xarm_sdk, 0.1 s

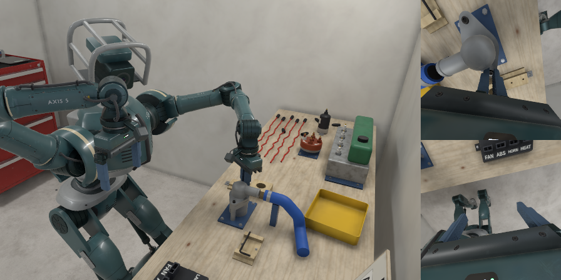R 270 -265 1060, 0 0 -100, 0 -100 0, 110. L 482 104 870, 1 0 -100, -79 61 -1, 9. Base. Camera 735 -789 1480, -36 83 -43, 91 41 3
right.set_servo_cartesian([269.6, -264.9, 1059.7, -180.0, 0.0, 0.1])
right.set_gripper_position(850)
left.set_servo_cartesian([482.4, 104.2, 870.2, -179.7, 0.2, -127.8])
left.set_gripper_position(67)
base.move(0.0, 0.0, 0.0)

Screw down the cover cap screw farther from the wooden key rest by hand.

right.set_servo_cartesian([269.7, -265.1, 1059.8, -180.0, 0.0, 0.1])
left.set_servo_cartesian([482.8, 105.1, 870.2, -179.7, 0.3, -157.1])
left.set_gripper_position(0)
base.move(-0.1, -0.1, 0.0)
